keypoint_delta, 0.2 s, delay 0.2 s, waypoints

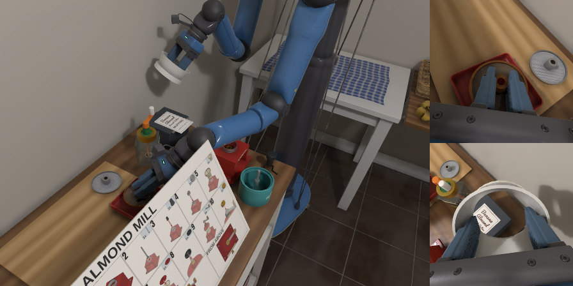R -110 540 998, -57 77 -29, -45 0 90, 69. L -168 710 601, -75 58 -33, -40 0 92, 20. Base. Camera 1628, 4 66 75, 100 -6 0

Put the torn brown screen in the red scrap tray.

R500500500506499489495500511 L500512499508501481492501518 B500500500
